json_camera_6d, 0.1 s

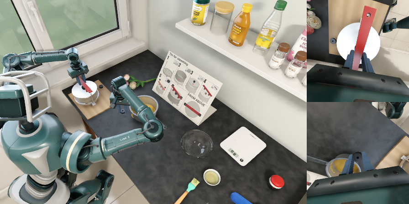R -172 48 1221, -1 67 75, -99 -9 7, 25. L -450 -126 1368, 0 66 75, -77 48 -43, 23. Base. Camera 1091, 1 -67 -75
{"right": {"position": [-0.172, 0.048, 1.221], "rotation": [-0.117, 0.740, -0.663, -0.993, -0.095, 0.069], "gripper": 0.025}, "left": {"position": [-0.450, -0.126, 1.368], "rotation": [0.640, 0.574, -0.511, -0.768, 0.479, -0.426], "gripper": 0.023}, "base": [0.000, 0.000, 0.000]}

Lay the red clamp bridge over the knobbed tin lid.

{"right": {"position": [-0.172, 0.048, 1.221], "rotation": [-0.116, 0.740, -0.663, -0.993, -0.095, 0.069], "gripper": 0.000}, "left": {"position": [-0.451, -0.124, 1.371], "rotation": [0.640, 0.573, -0.511, -0.768, 0.479, -0.425], "gripper": 0.000}, "base": [0.000, 0.000, 0.000]}
